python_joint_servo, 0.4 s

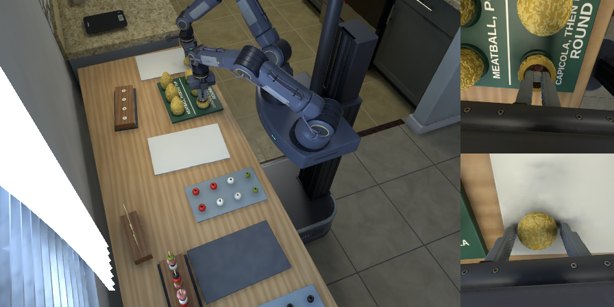R joints 50 29 3 91 -20 47 -35, 354 -556 28, 0 0 -100, -1 -100 0, 67. L joints -44 69 16 65 -30 66 -21, 389 -235 65, 0 0 -100, -100 1 0, 12. Torso joints 535. Base. Camera 721 954 1191, -23 -58 -78, -93 37 0
right.servo_j([0.870, 0.498, 0.049, 1.581, -0.351, 0.826, -0.612])
right.gripper.move(0.067)
left.servo_j([-0.774, 1.211, 0.284, 1.142, -0.528, 1.157, -0.369])
left.gripper.move(0.012)
torso.move(0.535)
base.move(0.000, 0.000, 0.000)

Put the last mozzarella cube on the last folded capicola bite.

right.servo_j([0.869, 0.500, 0.048, 1.580, -0.351, 0.827, -0.611])
right.gripper.move(0.056)
left.servo_j([-0.775, 1.213, 0.284, 1.137, -0.527, 1.161, -0.370])
left.gripper.move(0.027)
